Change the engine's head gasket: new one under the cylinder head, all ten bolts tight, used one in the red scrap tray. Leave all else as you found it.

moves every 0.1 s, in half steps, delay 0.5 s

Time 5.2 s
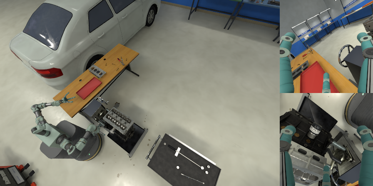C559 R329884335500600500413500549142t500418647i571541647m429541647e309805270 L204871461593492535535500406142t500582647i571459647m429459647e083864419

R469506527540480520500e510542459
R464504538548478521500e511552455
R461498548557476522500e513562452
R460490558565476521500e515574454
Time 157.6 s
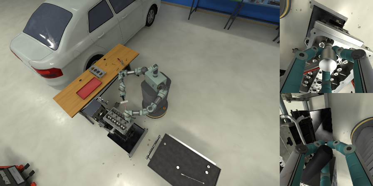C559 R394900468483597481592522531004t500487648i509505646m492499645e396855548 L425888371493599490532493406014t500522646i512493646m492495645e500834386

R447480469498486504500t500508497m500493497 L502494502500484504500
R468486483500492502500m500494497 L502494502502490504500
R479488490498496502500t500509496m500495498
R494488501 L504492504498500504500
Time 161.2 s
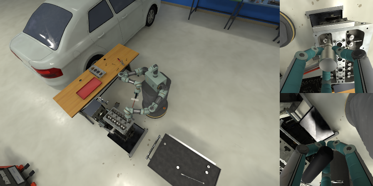C559 R453892471480597485595516475005t500490647i509505646m490505647e404823512 L428874373491599489476487404014t500522646i511493646m492495645e503828384

B501500500
Rt500503499 B507502501
Rm503497498 B518504502
B531507503
B538508503
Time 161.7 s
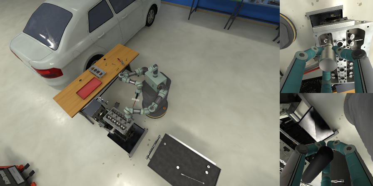C559 R455892471480597485595515473005t500490646i509505646m491505647e406822509 L428874373491599489474487404014t500522645i511493646m491495645e503828384

B539508503
B532507503
R509492509m502497499 B521504502
Rt500502500
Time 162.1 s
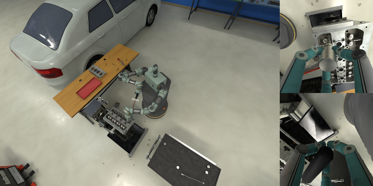C559 R453891468480597485595516473004t500490646i509505646m491505647e401822504 L427873370491599488474486404014t500522645i511493646m491495645e499828380

hold
hold
hold
hold
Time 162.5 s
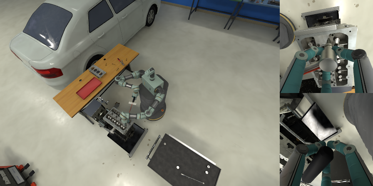C559 R443893455481597486595515474004t500490646i509505646m491505646e394822495 L417875357492599490475488404014t500522645i511494646m491495645e492828371

Rt500502498
hold
hold
hold
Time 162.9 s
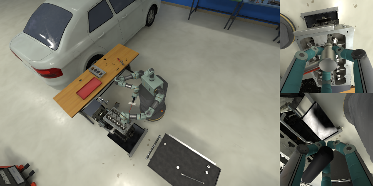C559 R444892456480597485595516474005t500490647i509505646m491506647e393822493 L418873358491599488475486404014t500522645i511493646m491495645e492828369

Rt500503499
hold
Rm501496498 Lt501468480m529523470
R500500498500500498500 L498498500500500498500
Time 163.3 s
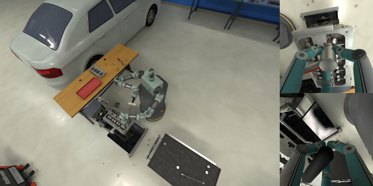C559 R442892455481597485595515474004t500490646i509505646m491505647e393822493 L416874357492599489475487404014t500522645i511494646m491495645e492828369

R501504490500502496500 L493504495500502496500
R501510486499502494500 L491512491499502494500
R499518488t500502499 L491518491
R497522494 L493520495
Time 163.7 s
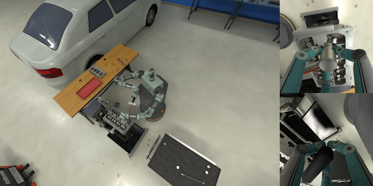C559 R443892455480597485595515474004t500490646i509505646m491505647e393822493 L417874357491599489475487404014t500522645i511494646m491495645e492828369

R498520498m500497500 L498518498
R500514500 L502514502
hold
hold
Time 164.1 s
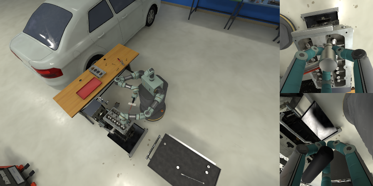C559 R443893453482597485595513473004t500490646i509505646m492505646e392824493 L416875356493599489474487404014t500522645i511494646m491495645e489829370

hold
hold
hold
hold
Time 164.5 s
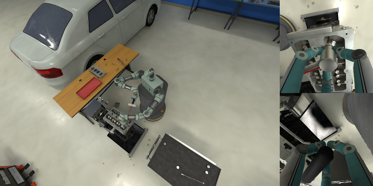C559 R442897452483597485596512473004t500490646i509505646m491505646e391829493 L415880354494599489474488404014t500522645i511494646m491495645e488832371

L501492508
hold
Lt501467480i467526465m528523471
Rm500497500
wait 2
R504498500 L504498502
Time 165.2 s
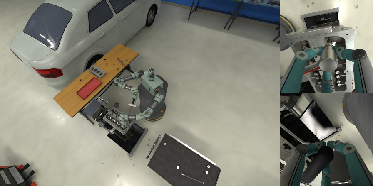C559 R442898452483597485596512473004t500490646i509505646m491505646e391829493 L415880355494599489474487404014t500523646i511494646m491496645e488832371

R504500500m500497499 L506502501502500500500
R504504500 L506506499
R502504500 L504506500
R502506500m499497499 L502504502
R502504500 L500504504
R500506502 L500504504
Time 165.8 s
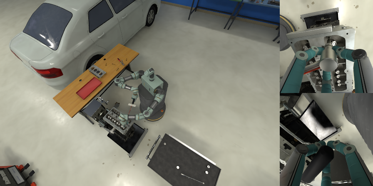C559 R442898452483597485596512473004t500490647i509505646m492505647e391829493 L415880355494599488474487404014t500523646i511494646m491496645e488832371

R500506502t500503500 L502504504
R500508502 L502506502
R500508500 L502506502
Rm498497500
